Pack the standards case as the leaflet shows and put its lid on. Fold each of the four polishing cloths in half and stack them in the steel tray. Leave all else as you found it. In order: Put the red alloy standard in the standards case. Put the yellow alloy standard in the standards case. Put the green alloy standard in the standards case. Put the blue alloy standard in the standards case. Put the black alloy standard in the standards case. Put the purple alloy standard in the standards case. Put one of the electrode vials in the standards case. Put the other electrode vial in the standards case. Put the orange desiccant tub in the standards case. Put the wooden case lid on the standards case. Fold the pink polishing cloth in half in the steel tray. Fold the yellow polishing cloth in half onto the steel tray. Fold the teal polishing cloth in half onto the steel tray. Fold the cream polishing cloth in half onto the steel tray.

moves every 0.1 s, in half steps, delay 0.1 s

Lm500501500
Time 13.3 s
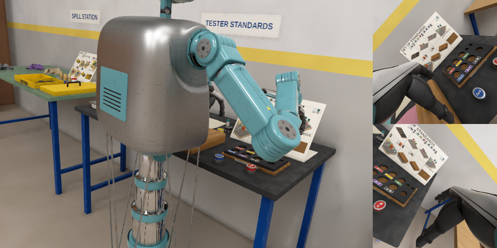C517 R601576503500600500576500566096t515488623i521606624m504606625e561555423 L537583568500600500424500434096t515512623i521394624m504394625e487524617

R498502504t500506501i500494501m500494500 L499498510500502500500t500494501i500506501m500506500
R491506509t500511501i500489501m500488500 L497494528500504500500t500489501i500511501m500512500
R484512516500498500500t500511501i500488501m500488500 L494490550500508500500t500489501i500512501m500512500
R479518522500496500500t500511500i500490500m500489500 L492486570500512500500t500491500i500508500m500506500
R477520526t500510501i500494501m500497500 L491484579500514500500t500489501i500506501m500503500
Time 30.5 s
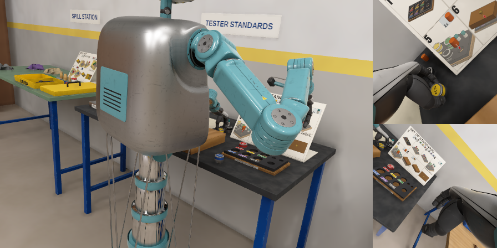C517 R600564489500600500568500573056t515511625i521582625m504582625e556545411 L559623646500600500428500431033t515478624i521430625m504430625e480537617

L497424494e474452533
L502430480500504500500e479456526
L506446462500508500500
L511466443500512500500
L516482427498514500500
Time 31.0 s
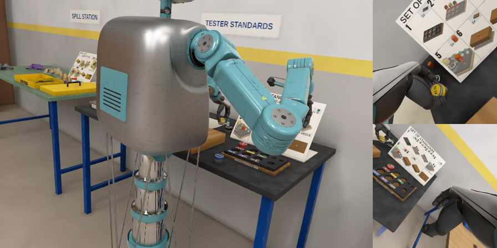C517 R600564489500600500568500573056t515511625i521582625m504582625e556545411 L559607642500600500426500433033t515478624i521430625m504430625e475526624

L519490420498516500500
L520492416500518500500e519494492
L520492416500518502500
L521492418500516500500
L527496423500516500500
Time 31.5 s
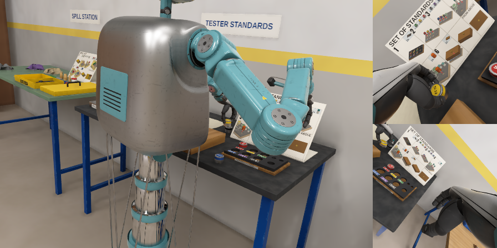C517 R600564489500600500568500573056t515511625i521582625m504582625e556545411 L564603621500600500417500445033t515478624i521430625m504430625e478525623

L533500425500514500500
L543504426498512500500e546506467
L548506429498512500500e553506460
L550506433500512500500e551508456
L550508433500512500500e550512451
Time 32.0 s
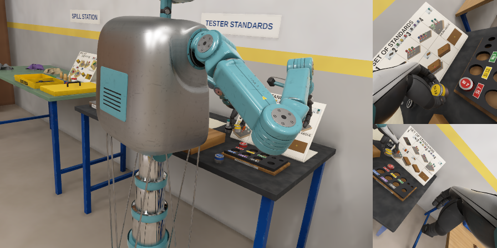C517 R600564489500600500568500573056t515511625i521582625m504582625e556545411 L574604601500600500410500456033t515478624i521430625m504430625e489527615

L550508433500512500500e548512447
L550508433500512500500e547514443
L545514437500510500500e541516442
L541520444500510498500e531526443
L529532461e516540449
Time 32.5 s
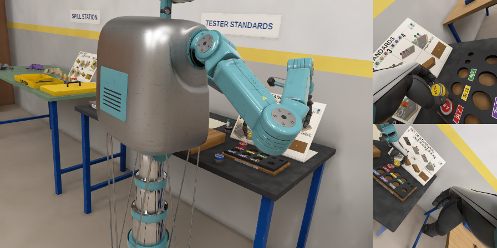C517 R600564489500600500568500573056t515511625i521582625m504582625e556545411 L587607583499600500406499466033t515478624i521430625m504430625e501530600

L516540480500504498500e505544458
L505540493e497542470
L500532498e494534479
L500518500e497520490
hold
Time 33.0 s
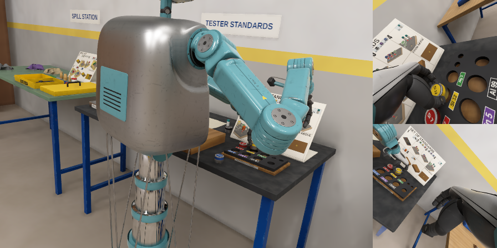C517 R600564489500600500568500573056t515511625i521582625m504582625e556545411 L591616577500600500405500469033t515478624i521430625m504430625e503540590

hold
hold
hold
L498502500
L498504502
L498506502e494512495
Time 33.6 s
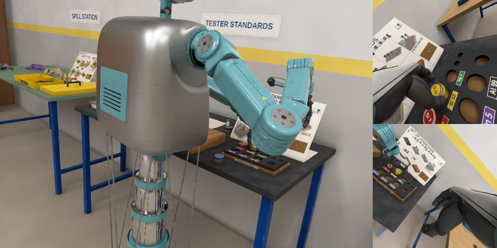C517 R600564489500600500568500573056t515511625i521582625m504582625e556545411 L591617577500600500405500469033t515478624i521430625m504430625e503541590

L498506500e497516494
L498508500e497514494
L500510500e501506492
L500510500e503504492
L500508500
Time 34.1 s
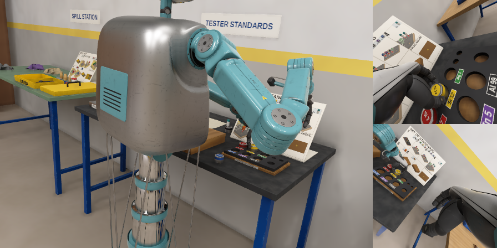C517 R601564489500600500568500573056t515511625i521582625m504582625e556545411 L591619577500600500405500469033t515478624i521430625m504430625e502544588

L500508500
L500506498
L500504498e497512494
L500502500e497512494
Le498506496
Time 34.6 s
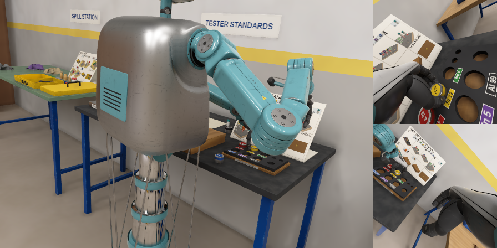C517 R600564489500600500568500573056t515511625i521582625m504582625e556545411 L591621577500600500405500469033t515478624i521430625m504430625e502546586

L500500500
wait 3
Lt500492498i500505499m500503499
Lt500499500i500501500m500501500
Lt500501500i500499500m500499500
Lt500501500i500498500m500498500
Lt500501500i500498500m500497500
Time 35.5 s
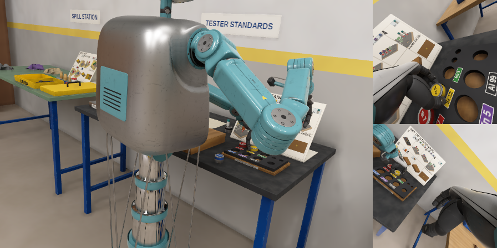C517 R600564489500600500568500573056t515511625i521582625m504582625e556545411 L591621577500600500405500469035t515480624i521429625m504429625e501546586

Lt500502500i500497500m500497500
Lt500509500i500492500m500491500
Lt500507500i500492500
hold
Li500497500
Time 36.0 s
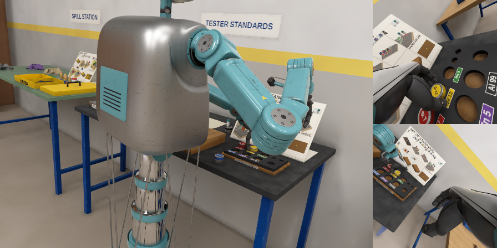C517 R600564489500600500568500573056t515511625i521582625m504582625e556545411 L591621577500600500405500469050t515486624i521422625m504421625e501546586

hold
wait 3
L500484500
L500464500
L500442500
L500430502
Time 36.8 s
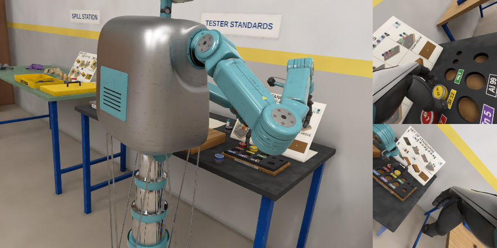C517 R600564489500600500568500573056t515511625i521582625m504582625e556545411 L591618577500600500405500469054t515488624i521419625m504419625e501545588

L493428507
L484432514500498502500e489468547
L471442527
L462452536500498500500
L453458541500496500500
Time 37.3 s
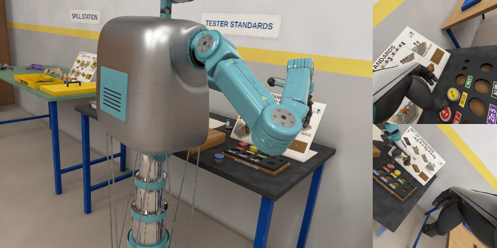C517 R600564489500600500568500573056t515511625i521582625m504582625e556545411 L587600580500600500405500468054t515488624i521419625m504419625e497538601

L451460545
L448462546500498502500
L448462546500498502500e452476551
L448462546500496502500e452474547
L448462546498496502500e449476542
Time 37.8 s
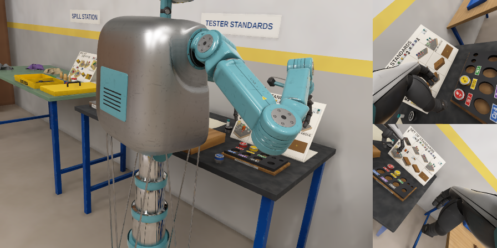C517 R600564489500600500568500573056t515511625i521582625m504582625e556545411 L574588592501600501406501466054t515488624i521419625m504419625e484534615

L450462547e447476538
L448462546500496500500
L448462546
L450460547500496502500
L450462547
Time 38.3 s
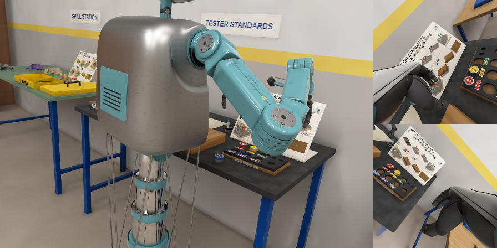C517 R600564489500600500568500573056t515511625i521582625m504582625e556545411 L560578605501600500407501463054t515488624i521419625m504419625e469528626

L449464544500498502500
L453464541500498500500
L462470536500496500500
L471478527e471480509
L480486518
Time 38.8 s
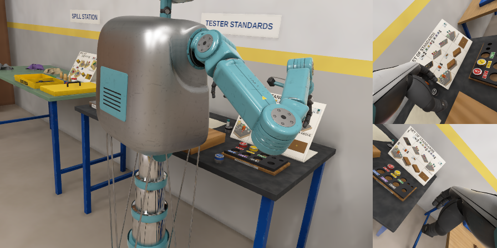C517 R600564489500600500568500573056t515511625i521582625m504582625e556545411 L547568616500600500408500460054t515488624i521419625m504419625e455522631

L491492509
L498496504
hold
hold
hold
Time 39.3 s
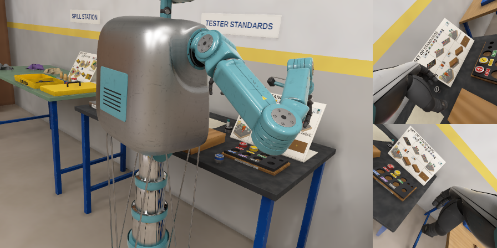C517 R600564489500600500568500573056t515511625i521582625m504582625e556545411 L544566619500600500408500460054t515488624i521419625m504419625e452520632

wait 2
L502500500498502500500
L502498500496502498500e496516498
L502498502494502497500e494524495
L501498506494502497500e494524495
L503498508492502497500e494526495
L501498508490504497500e493530493
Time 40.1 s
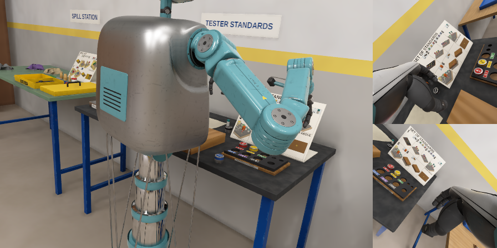C517 R600564489500600500568499573056t515511625i521582625m504582625e556545411 L545565619502600496408500461054t515488624i521419625m504419625e451524631

L499498512491504495500e489534491
L496498518491502495500e485536490
L491502523491502495500e483538488
L486502531489502495500e480542486
L480506536489500493500e478544483
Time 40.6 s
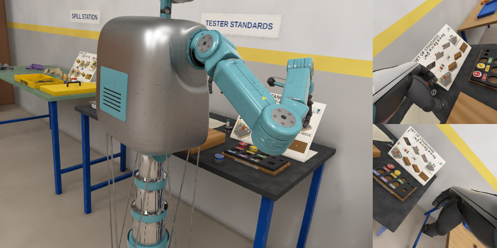C517 R600564489500600500568500573056t515511625i521582625m504582625e556545411 L544565623506599487407501464054t515488624i521419625m504419625e448533629

L473510541489498493500e472544483
L464512548489498493500e468542480
L455516555489498491500e465542476
L445522560489496491500e461542473
L434526563491492491500e457540471
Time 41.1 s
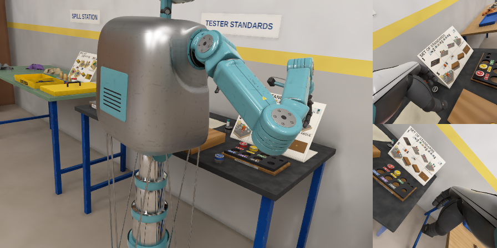C517 R601564489500600500568499573056t515511625i521582625m504582625e556545411 L536568634513596476407504463054t515488624i521419625m504419625e440545623

L424530566493490491500e453536468
L412532568495490493500e452532466
L400534567497490494500e448530466
L388536566499488494500e444526463
L376536562503486494500e442520461
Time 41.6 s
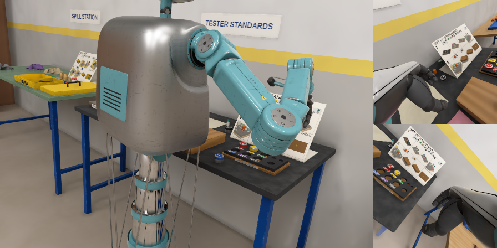C517 R600564489500600500568500573056t515511625i521582625m504582625e556545411 L514576652523593471411509455054t515488624i521419625m504419625e427554615

L367532557504484496500e442514459
L359530552506484499500e442508459
L354526546508484501500e442504461
L351520539510484501500e444500461
L349512531512486501500
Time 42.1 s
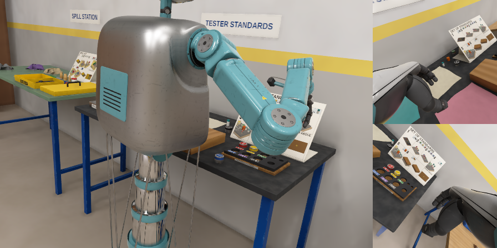C517 R600564489500600500568499573056t515511625i521582625m504582625e556545411 L478584667531593479419514443054t515488624i521419625m504419625e411558603

L350506525513486506500
L353500517513486508500
L358494510513486508500e450480466
L363488504513488510500e449476468
L371480501513490512500e455474471
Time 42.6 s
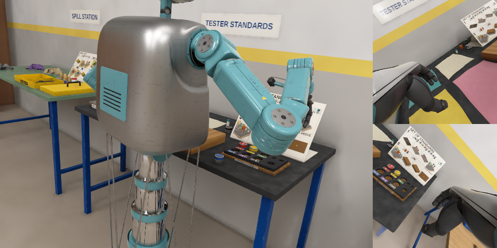C517 R600564489500600500568499573056t515511625i521582625m504582625e556545411 L437585674530595495427519435054t515488624i521419625m504419625e397555593

L384478497511490511500e463476474
L396474494511492509500e467474476
L408474492509494509500e470476478
L420474493509494509500e476478483
L434476492509494509500e480482484
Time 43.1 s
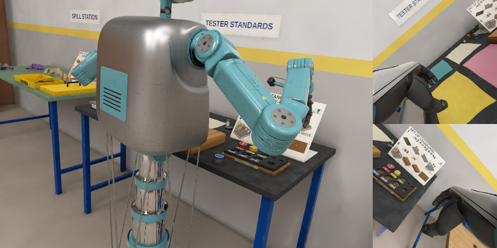C517 R600564489500600500568499573056t515511625i521582625m504582625e556545411 L406579673521597508430521431054t515488624i521419625m504419625e386549586

L448478494507496507500e483484488
L460484495506498505500e487488492
L474488497504498504500
L486492498
hold
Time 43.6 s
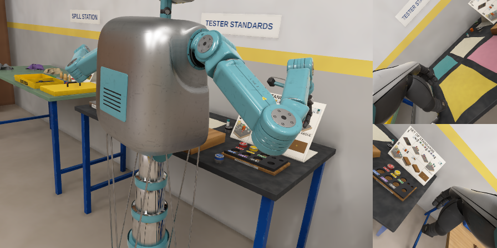C517 R600564489500600500568500573056t515511625i521582625m504582625e556546411 L392574672515598515431521430054t515488624i521419625m504419625e382545583

hold
hold
R500506500e498510504 L500506500
R500518500e499524508 L500518500e511526505
R500532500e501540508 L500532500e517548510
